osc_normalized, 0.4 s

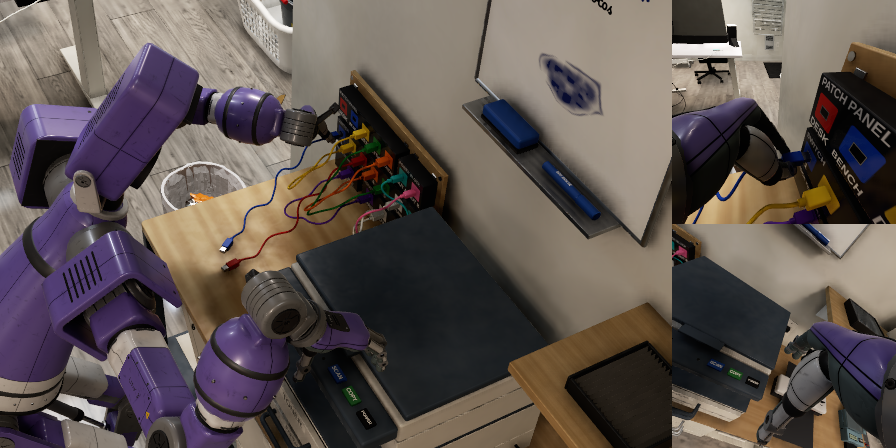R 341 -481 459, 0 0 -100, 100 0 0, 96, tips 15 -12 123, 21 106 124, 4 106 125, -13 107 122. L 667 322 167, 60 6 -79, 10 -99 1, 4, tips 15 -32 124, 16 -58 125, 7 -45 62, -10 -43 56. Base. Camera -61 -1308 1675, 30 64 -71, 92 -38 4

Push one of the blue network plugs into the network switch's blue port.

[0.000, 0.000, 0.000, 0.000, 0.000, 0.000, -1.00, 0.000, 0.000, 0.000, 0.000, 0.000, 0.000, 0.000, 0.000, 0.000, 0.000, 0.000, 0.000, 0.025, -0.002, 0.000, 0.000, 0.000, 0.000, 1.00, 0.010, -0.024, -0.011, 0.005, 0.018, -0.012, 0.000, 0.000, 0.007, 0.000, 0.000, 0.000, 0.000, 0.000, 0.000]
